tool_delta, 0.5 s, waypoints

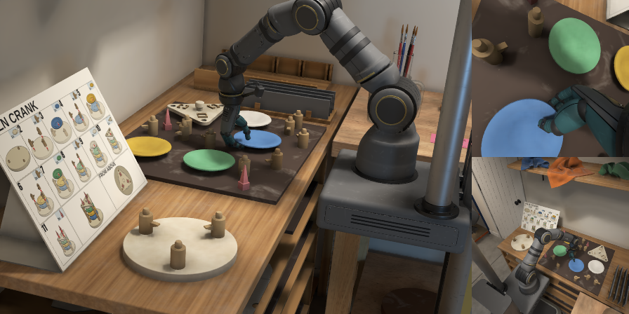R 64 694 1776, 54 74 40, -60 67 -43, 14, tips 13 27 104, 18 55 106, 3 51 106. Base. Camera 1589, 2 39 92, 100 -6 0

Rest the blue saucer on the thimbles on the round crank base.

R500500500500500500491t500507500i500500500m500497499 B500500500
